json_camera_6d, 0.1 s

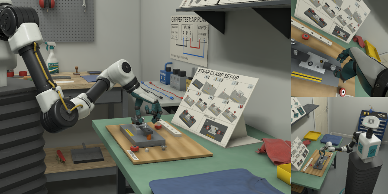R 7 89 1499, 0 98 19, 99 -2 13, 35, tips 15 22 125, 24 71 125, 6 72 125, -10 41 66, -21 40 59. Base. Camera 481, 0 -98 -19
{"arm": {"position": [0.007, 0.089, 1.499], "rotation": [-0.135, -0.189, 0.973, 0.991, -0.024, 0.133], "gripper": 0.035, "thumb": [0.015, 0.022, 0.125], "index": [0.024, 0.071, 0.125], "middle": [0.006, 0.072, 0.125], "ring": [-0.010, 0.041, 0.066], "little": [-0.021, 0.040, 0.059]}, "base": [0.000, 0.000, 0.000]}

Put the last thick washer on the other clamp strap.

{"arm": {"position": [0.029, 0.097, 1.468], "rotation": [-0.134, -0.188, 0.973, 0.991, -0.021, 0.132], "gripper": 0.035, "thumb": [0.015, 0.021, 0.125], "index": [0.024, 0.072, 0.125], "middle": [0.006, 0.072, 0.125], "ring": [-0.010, 0.041, 0.065], "little": [-0.021, 0.039, 0.060]}, "base": [0.000, 0.000, 0.000]}
